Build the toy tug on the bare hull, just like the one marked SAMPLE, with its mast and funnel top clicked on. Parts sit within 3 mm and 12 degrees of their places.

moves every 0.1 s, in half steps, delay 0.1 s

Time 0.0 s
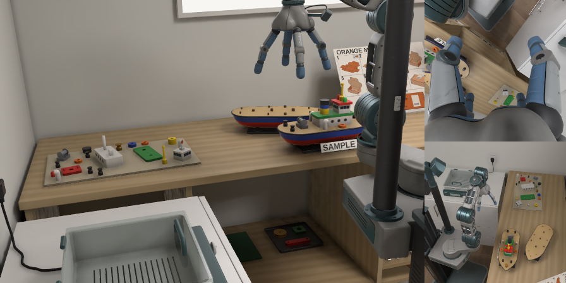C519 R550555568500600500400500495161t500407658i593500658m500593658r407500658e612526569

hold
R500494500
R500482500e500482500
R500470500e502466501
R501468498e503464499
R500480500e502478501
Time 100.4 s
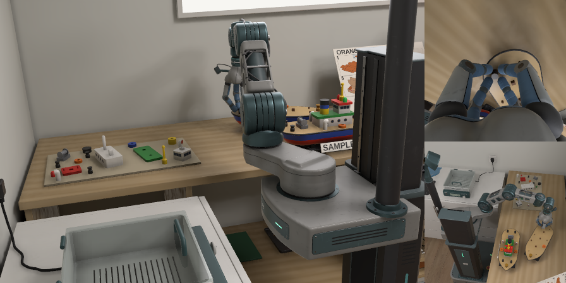C519 R520612681499600500598501521023t500479657i521500658m500521658r479500658e525541610

R458456468500488500500
R427462446500476500500
R404474429500466500500
R397484425500460500500
R399492426498458499500
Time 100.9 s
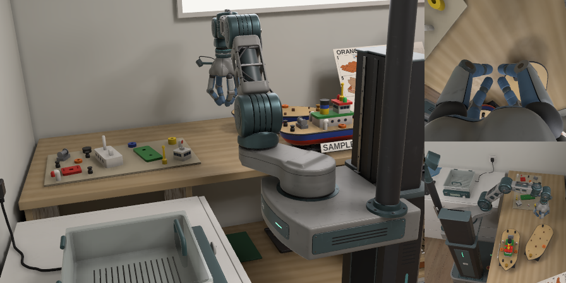C519 R500602667499600501590501544022t500479657i521500658m500521658r479500658e516533596

R400498424498456499500
R398502423500454500500
R398502423500454500500
R398504423498454499500
R398508425500452500500
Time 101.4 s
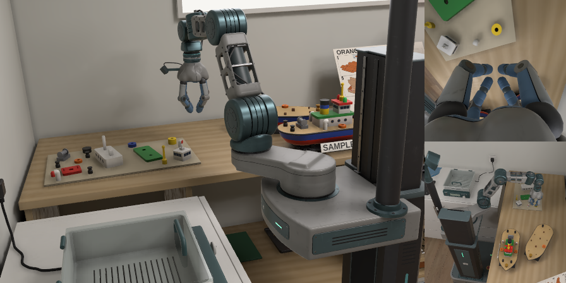C519 R476602648500600500567500574022t500479657i521500658m500521658r479500658e506529584

R397510425500452500500
R400512424499454502500
R399514426499454502500
R399514426500452500500
R397516425500454500500
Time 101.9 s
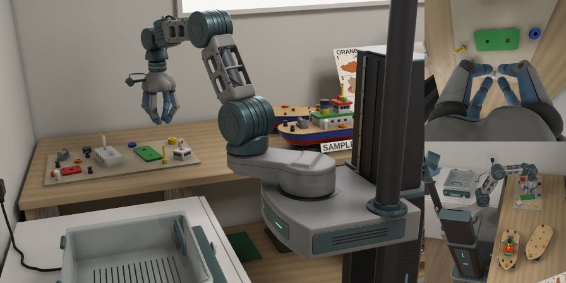C519 R449606628500600500529500596022t500479657i521500658m500521658r479500658e495529574

R400518424500456500500
R401518427500456500500
R399520426500456500500
R399522426499458502500
R402524425499460502500
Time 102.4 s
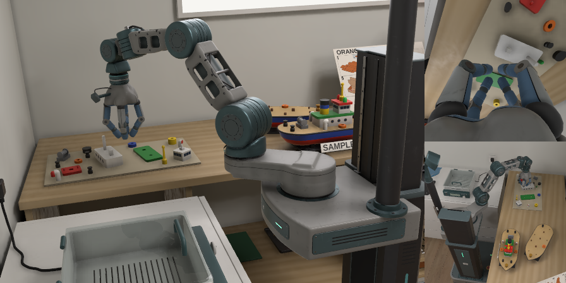C519 R419611606500600500484500599022t500479657i521500658m500521658r479500658e478536566

R410524432500466500500
R419524439502474501500
R435524453501482503500
R451520464499488502500
R470512479
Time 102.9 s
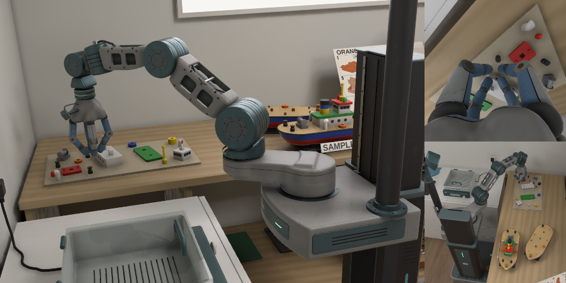C519 R399617591501600500462500592022t500479657i521500658m500521658r479500658e464547562

R489506491
R498500499501500503500
hold
hold
hold
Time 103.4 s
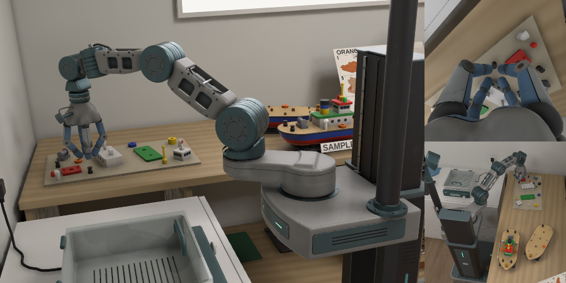C519 R397618590500600500461500592022t500479657i521500658m500521658r479500658e464547561

hold
R502514501
R502530501
R500544500
R501548498
R501542498
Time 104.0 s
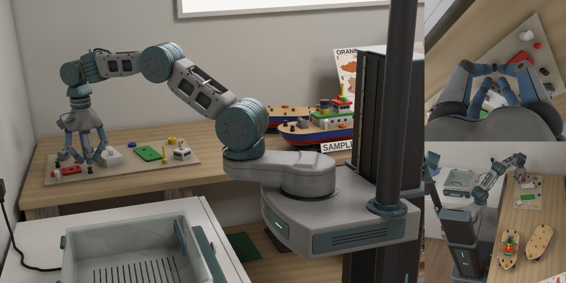C519 R398625590500600500461500592022t500479657i521500658m500521658r479500658e463549561

R500530500
R500516500
hold
hold
hold
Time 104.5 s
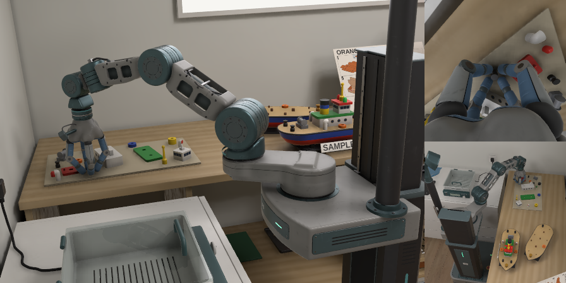C519 R398631590500600500461500592022t500479657i521500658m500521658r479500658e462549562

hold
Rt500504501i495500500m500495500r505500500
hold
Rt500504500i494500500m500495500r505500500
Rt500506500i494500500m500495500r505500500
Rt500506500i494500500m500495500r505500500
Rt500503500i499500500m500495500r501500500
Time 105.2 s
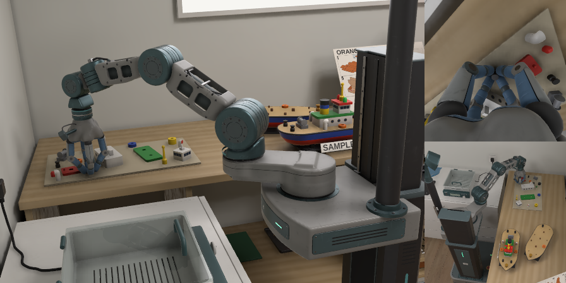C519 R398631590500600500461500592011t500485658i515500658m500515658r485500658e462549562

Rt500503498i495500497m500495497r505500497
Rt500506496i490500494m500491494r509500494
Rt500509495i486500492m500487492r514500493
Rr513500493
Rm500488494r512500494
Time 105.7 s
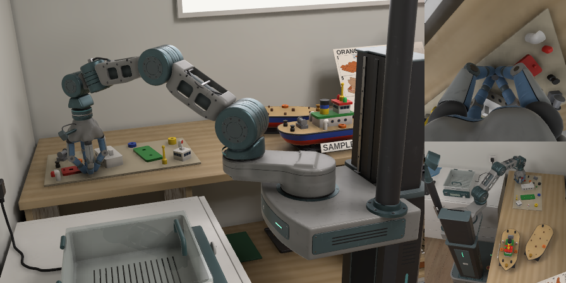C519 R398631590500600500461500592008t500486657i513500657m500513657r486500657e462549562

hold
hold
R505482503
R511464509500502500500
R528450524500506500500
R544444540500510500500
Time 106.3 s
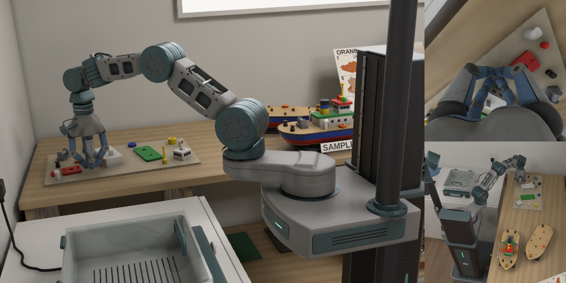C519 R400624592500600500463500593008t500486657i513500657m500513657r486500657e465546562

R565444556500514500500
R580446567498516499500
R587454573499518497500
R590462577499518497500
R590470577500518500500
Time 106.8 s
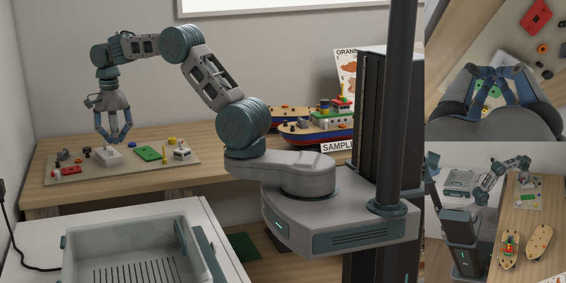C519 R421611610500600500477500597008t500486657i513500657m500513657r486500657e479536568

R592474578500520500500
R593478579501520498500
R593480579501520498500
R593484579498522499500
R593488579498522499500
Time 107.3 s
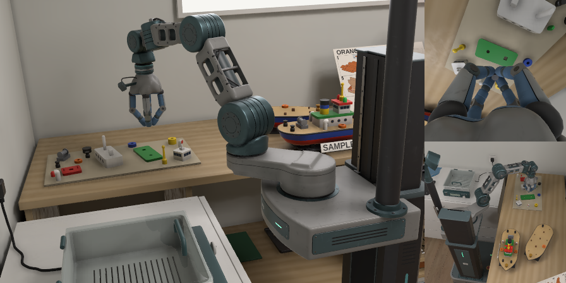C519 R446605631499600500496500600008t500486657i513500657m500513657r486500657e492531577

R592492581501522498500
R592492581501522498500
R593494579500522500500
R595498580500522500500
R595500580501520498500
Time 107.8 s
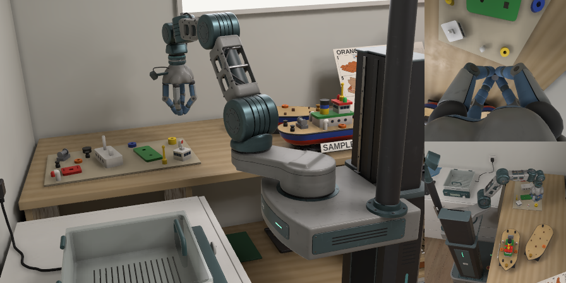C519 R469604651500600500515500599008t500486657i513500657m500513657r486500657e501532586

R593500579501520498500
R593502579500522500500
R595504580500520500500
R595508580500520500500
R591510580502518501500
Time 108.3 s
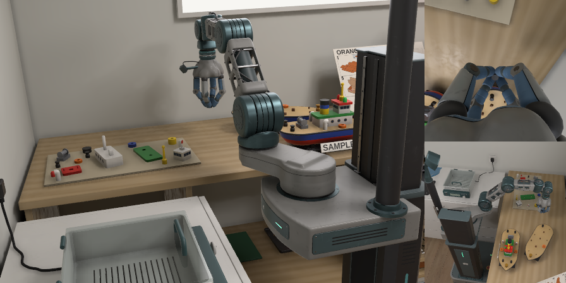C519 R494604673500600499533501594008t500486657i513500657m500513657r486500657e512537601

R591512580502518501500
R590514577501516498500
R581518568501514498500
R565520556502512501500e541568557
R543520538502508501500e527554538
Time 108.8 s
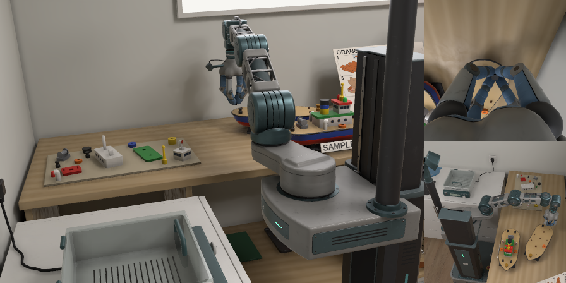C519 R518608692500600499547501588008t500487657i513500657m500513657r486500657e526551620

R524520522501504498500e521534521
R509510509501502498500e511514509
Re504504500
R500500500
hold
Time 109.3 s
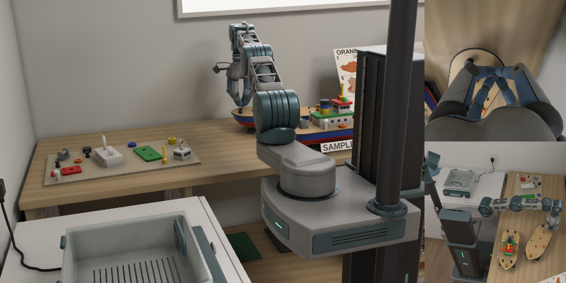C519 R523611697500600500550500587008t500487657i513500657m500513657r486500657e531560626

hold
hold
R498502499501500503500
hold
R498506499
R503510499
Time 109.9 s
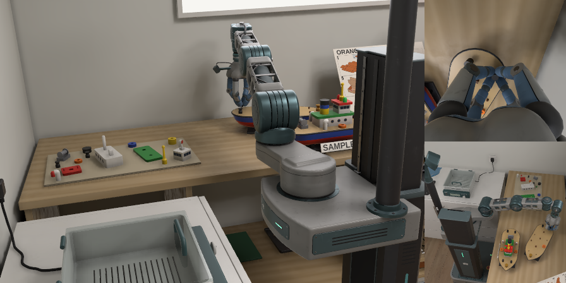C519 R522611697499600500550500587008t500487657i513500657m500513657r486500657e529561626

R501508498t500508495i488500494
R498510499
R500514500
R500516500
hold
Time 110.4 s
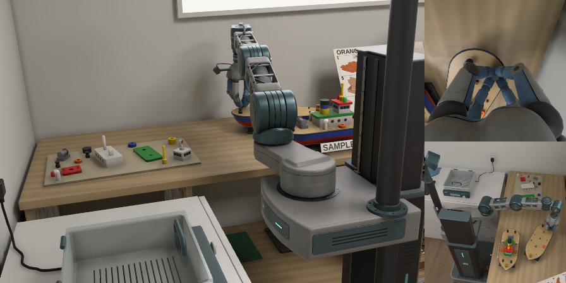C519 R523612697499600501550500587008t500487656i513500657m500514657r486500657e528561626

hold
R500510500
R500504500
R500500500
R500496500
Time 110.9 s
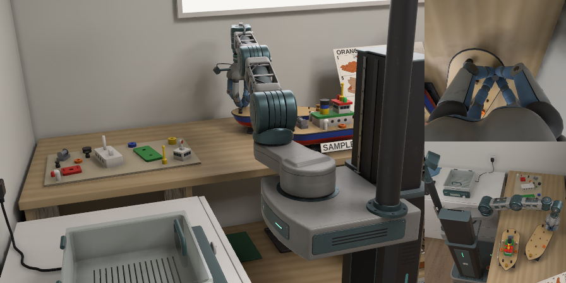C519 R523612697499600501550500587008t500487656i513500657m500514657r486500657e529560626

hold
hold
R498498499
hold
hold
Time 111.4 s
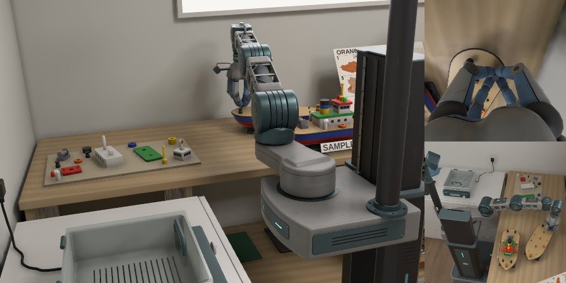C519 R522612696499600500550500587008t500487656i513500657m500514657r486500657e529560626

Rt500507497i488501494m500487493r511501495
hold
hold
R500502500
R501504498
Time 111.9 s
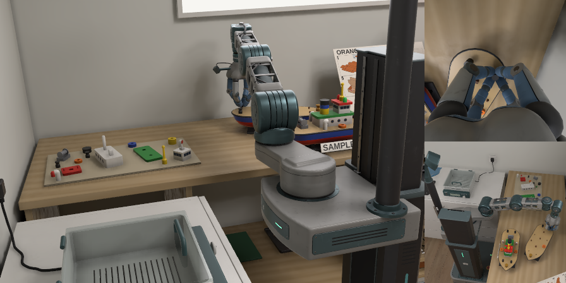C519 R522612696499600500550500587008t500487657i513500657m500514657r486500657e529560626

R501504498
R498506499
R500508500
R500508500
R500508500t500507497i488501494r511501494
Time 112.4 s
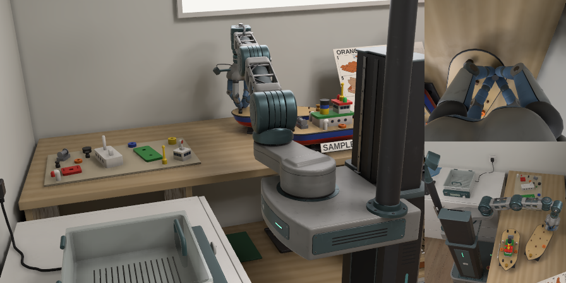C519 R522613696499600500550500587008t500487657i513500657m500514657r486500657e528561626

R502508501
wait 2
Rt500504498i494501497m500494497r506501497
Rt500500499i499500500m500501500r500500501
Rt500498500i502500500m500502500r498500500
Rt500496500i504500500m500504500r496500500
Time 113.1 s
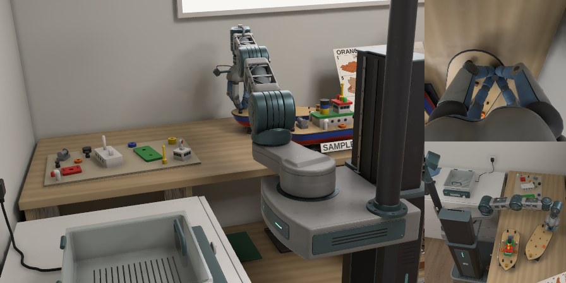C519 R522614696499600500550500587010t500485657i514500658m500515657r485500658e528561625

Rt500494500i507500499m500506500r494500499
Rt500494500i507500499m500506500r493500499
Ri506500500r494500500
Rt500499500i502500500r497500500
Rm500503501r500500501
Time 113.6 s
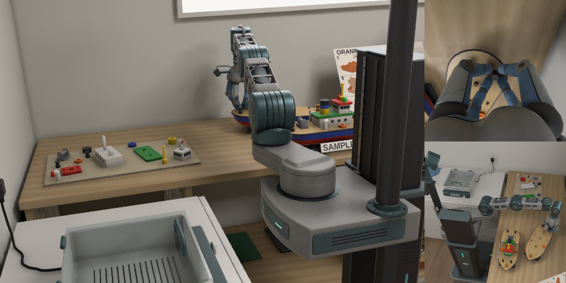C519 R523614696499600500550500587023t500479657i522500657m500521657r478500657e528561626

Rt500502499i497500499m500497499r503500499
Rt500504498i492500497m500492497r507500497
Rt500507497i488500495m500487495r511500495
hold
R498492499t500503499i495500498m500495498r505500498
R498482499t500498500i502500500m500502500r499500500
R497468494501498503500t500495502i507500502m500508502r494500502
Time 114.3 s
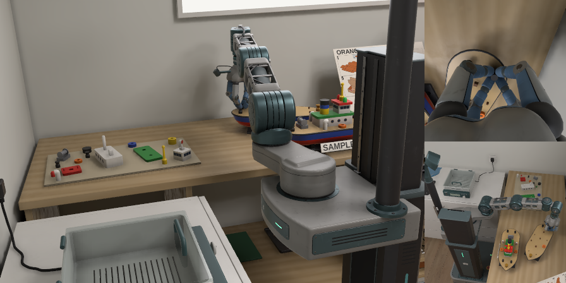C519 R522614696499600500550500587010t500484655i514500654m500513654r485500654e528561625

R486458483499496502500t500494502i509500503m500510503r492500503
R460458464500480500500t500495502r493500503
R441466438501452498500
R420478417501436498500
R412490408501442498500
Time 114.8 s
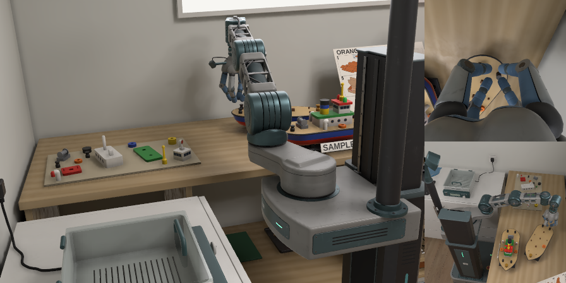C519 R516604689498600500534500594026t500477657i522500657m500522657r477500657e521554619

R414498407499452497500
R414502407499458497500
R414506407499460497500
R412510408499460497500
R412514408499460497500
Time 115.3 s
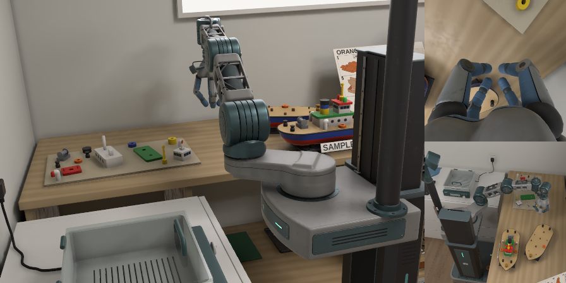C519 R490603663499600501485499599027t500477657i523500657m500523657r477500657e499550590

R413518406498460499500
R419522414498462499500
R431524427499464497500
R447524443498472499500
R461522458500484500500
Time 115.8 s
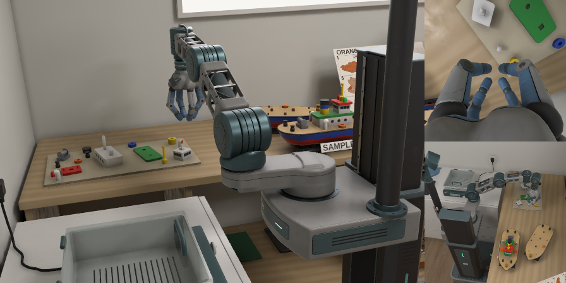C519 R470608642500600501454499589027t500477657i523500657m500523657r477500657e491552574

R477518476500492500500
R490510490
hold
hold
R500498500
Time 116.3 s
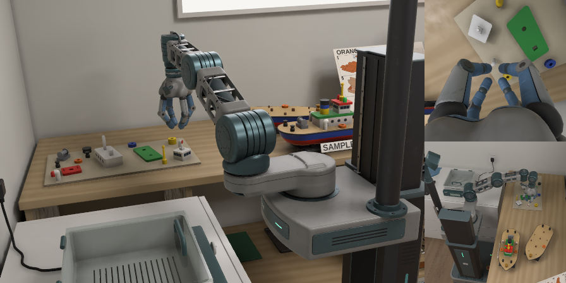C519 R464611636500600500447499585027t500477657i523500657m500523657r477500657e489556569

hold
hold
R502520501500510500500
R503544499500518500500
R503566499500520500500
R503574499500520500500
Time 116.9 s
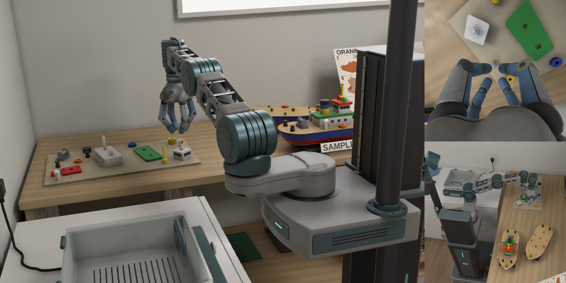C519 R465617636500600500455500589027t500477657i523500657m500523657r477500657e488560569

R503566499
R500548500
R498526499
hold
hold
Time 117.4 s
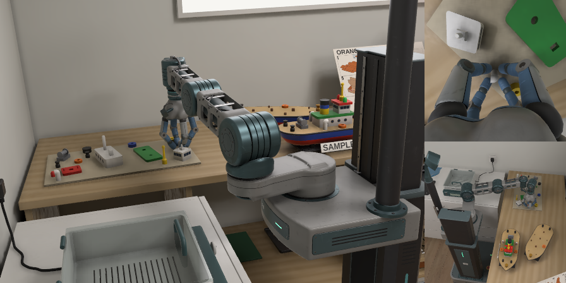C519 R465630636500600500461500592027t500477657i523500657m500523657r477500657e488575569

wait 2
R503500499t500504500i495500500m500495500r505500500
R505500498
Rt500504500m500495500r505500500
Rt500505500i495500500m500495500r505500500
Ri495500500m500495500r505500500
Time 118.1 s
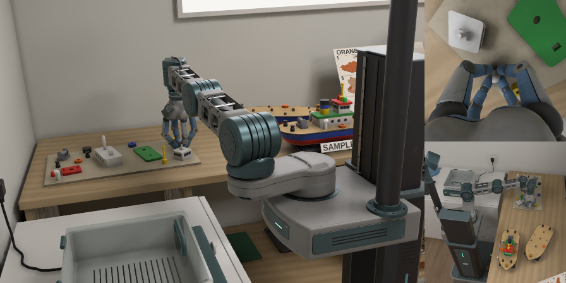C519 R466630636500600500461500592017t500482657i518500657m500517657r482500658e488575569

Rt500505500i495500500m500495500r505500500
Rt500503500i498500500m500499500r505500500
Rt500502499i496500498m500496498r505500498
Rt500505497i491500495m500491495r509500495
Rt500508495i487500492m500487492r512500492
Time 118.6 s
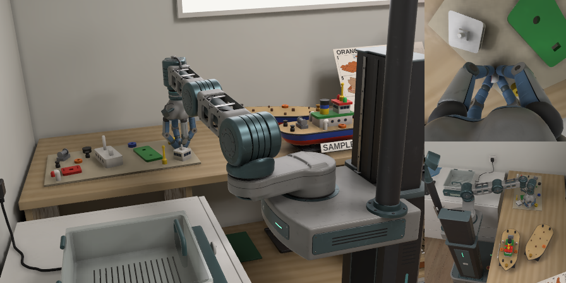C519 R466630636500600500461500592012t500484658i516500658m500515658r485500658e488575569

Rt500507496i488500493m500488493
hold
Rr511500494
hold
hold
R507484504500502500500
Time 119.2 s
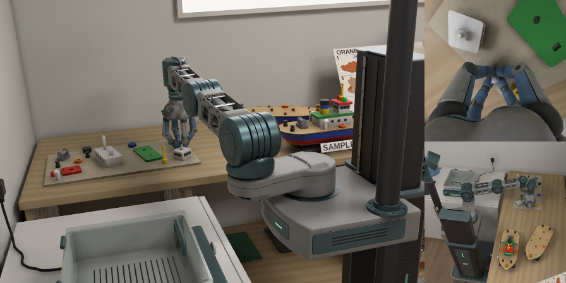C519 R466630636500600500461500592010t500485657i515500657m500514657r486500657e488575569

R518470508
R542462519500498500500
R566460530500492500500
R590458540500480500500
R602460547498470499500
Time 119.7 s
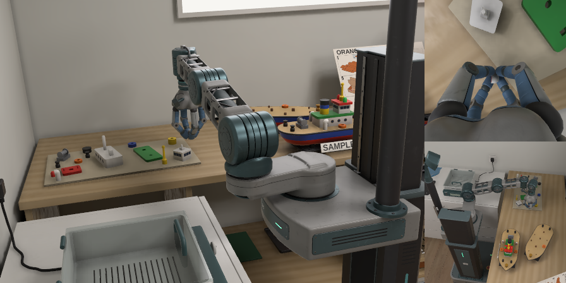C519 R476622641500600501457499590010t500485657i515500657m500514657r486500657e492567571

R607462550498468499500
R609464551500470500500
R610466549500476500500
R613468549500482500500
R612474550500488500500
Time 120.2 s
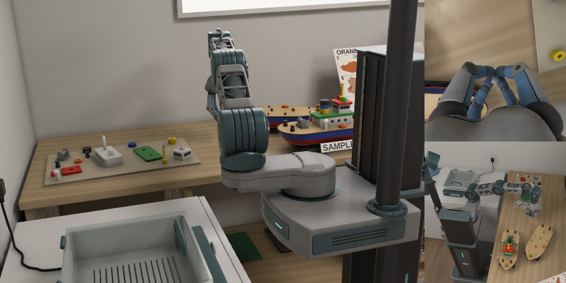C519 R505612654500600500435500576010t500485657i515500657m500514657r486500657e507557581

R611478552500492500500
R611482552500500500500
R609488551502506501500
R598498543502510501500
R579506535500510500500
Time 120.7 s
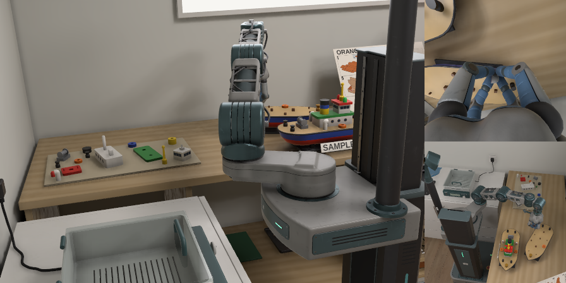C519 R537608669500600500435500576010t500485657i515500657m500514657r486500657e524556599

R553516525500510500500
R531520515
R511514506
R504504502e493472496
R503500499501502498500
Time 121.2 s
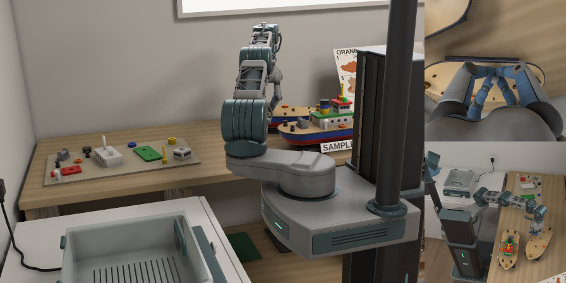C519 R545611672499600500438500578010t500485657i515500657m500514657r486500657e529559604

Re493470496
Re491476500
Re490480501
Re490480501
Re490480501
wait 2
R497500501
R497502501500502500500
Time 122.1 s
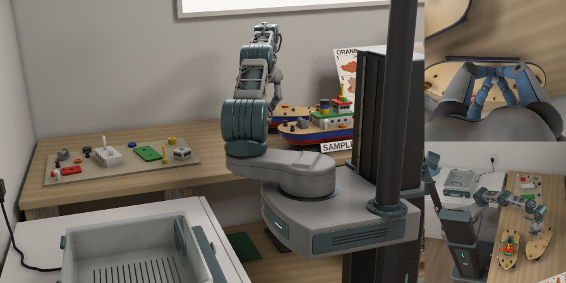C519 R545611672500600500439500579010t500485657i515500657m500514657r486500657e529557603

R500502500500504500500
R500502500500504500500
R500504500
R500508500
R500510500
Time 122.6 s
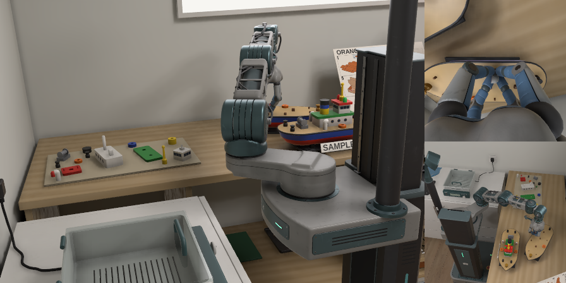C519 R545612672500600500440500580010t500485657i515500657m500514657r486500657e529557603

R500510500
R500512500e502448492
R500516500e503448495
Re502480496
hold
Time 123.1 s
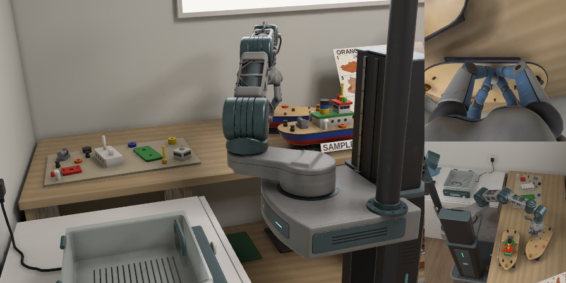C519 R545612673500600501440500580010t500486656i514500656m500514656r486500657e529550602

hold
hold
R498510499
R498504499
R498500499
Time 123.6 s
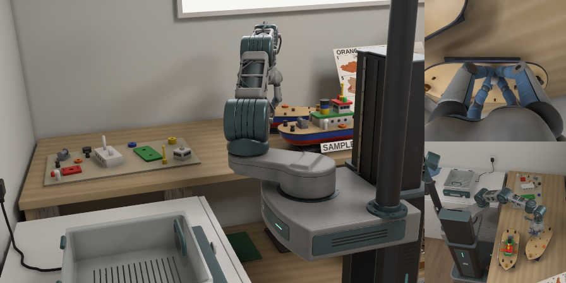C519 R545612673500600500440500580010t500486656i514500656m500514656r486500657e529550602

R500496500
R501496498
hold
hold
hold
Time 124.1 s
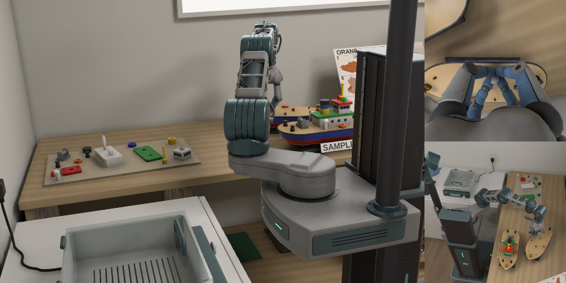C519 R545612672500600500440500580010t500485656i514500656m500514656r486500657e529550602

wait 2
R500500500500498500500i489500495m500490495r512500494
R499502502498496499500e497490505
Re496490503
R498500499500498500500
R499500497500498500500
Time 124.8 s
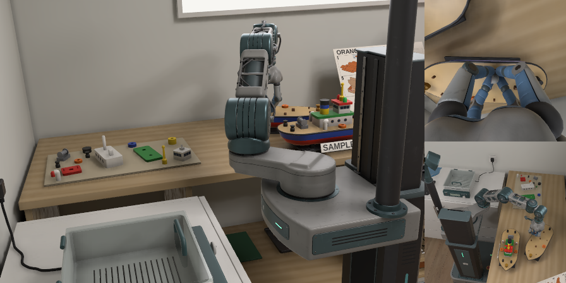C519 R545612673500600499439501579010t500485656i515500657m500514657r486500657e529549603

R498502499500498500500
R499506502
R500508500
R500510500
R499512502
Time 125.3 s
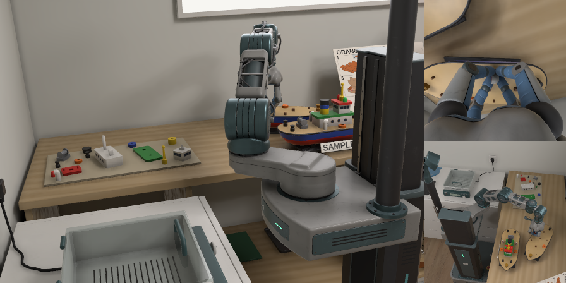C519 R545613672500600499438501578010t500485656i515500657m500514657r486500657e529549602

R499508502
hold
R499506502
hold
hold
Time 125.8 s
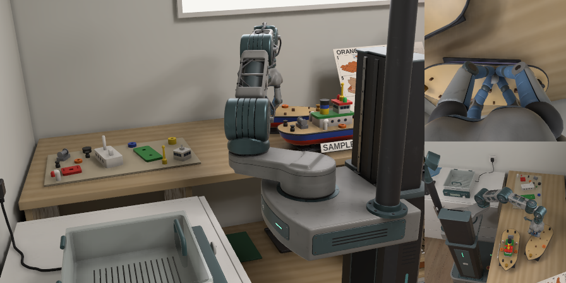C519 R545614672500600499438501578010t500485656i515500657m500514656r486500657e529549602

Rt500505498i492500496m500492497r509500496
Rt500502499i497500499m500497499r503500499
Rt500499500i501500500m500501500r499500500
Rt500497500i503500500m500503500r497500500
Rt500496500i505500500m500505500r495500500
hold
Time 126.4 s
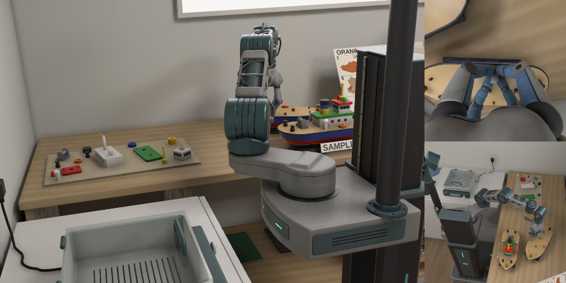C519 R545614672500600499438501578015t500483657i517500657m500516657r484500657e529549602

Rt500498500r496500500
Ri502500500m500503500
Ri502500500
Rr498500500
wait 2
R500488500t500497500i502500501m500503501r497500501
R500474500t500496501i503500501m500504501r498500501
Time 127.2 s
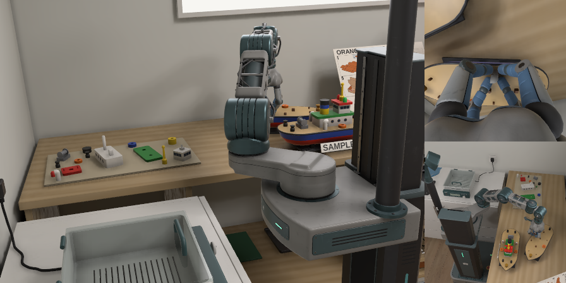C519 R545614672500600499438501578021t500480657i521500657m500520656r479500656e529549602

R500456500t500497501i502500501m500502501
R491446495500498500500
R458448477500490500500
R419456455500480500500
R393466441501474503500
